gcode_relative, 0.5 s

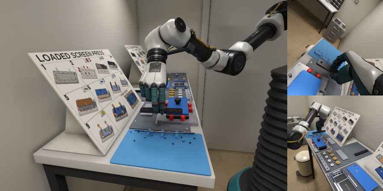R 674 -238 63, 0 0 -100, 72 70 0, 15, tips 15 31 124, 23 61 125, 7 62 125, -10 42 57, -22 41 52. Base. Camera 935 93 240, -50 -81 -31, -84 54 -6

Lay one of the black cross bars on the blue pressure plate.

G91 G1 X-68.0 Y-9.3 Z12.7 A0.0 B0.0 C0.0 S0.1
M100 (middle) -0.5 -1.3 -0.5
M100 (ring) -0.9 0.7 -0.8
M100 (little) -0.4 1.3 -1.1
